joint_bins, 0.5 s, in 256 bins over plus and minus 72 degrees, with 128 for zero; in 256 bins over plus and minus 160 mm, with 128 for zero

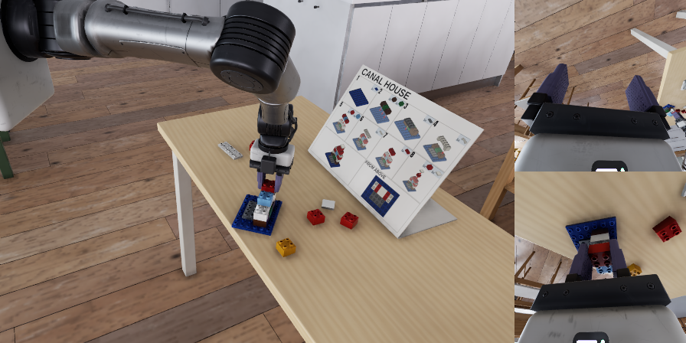R joints 74 120 -119 115 78 -48 9, 117 -614 74, 0 0 -100, -20 -98 -1, 30. L joints 82 41 -74 106 85 -97 -113, 521 177 300, 7 -6 -100, 7 -100 7, 94. Torso joints 382. Base. Camera -675 -606 640, 83 3 -56, 6 -100 5

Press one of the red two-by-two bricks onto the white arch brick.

128 127 126 127 127 129 129 0 128 128 128 128 128 128 128 255 128 128 128 128
